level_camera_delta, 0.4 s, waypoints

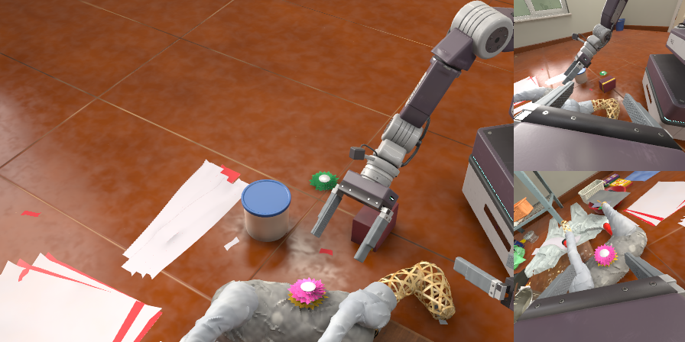R 127 1043 874, -53 57 -63, -66 19 73, 110. L 375 945 734, -40 38 83, 90 31 29, 110. Camera 1287, -3 69 72, 100 4 0

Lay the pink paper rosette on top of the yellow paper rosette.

R506496505500499499500 L500500500500500500500
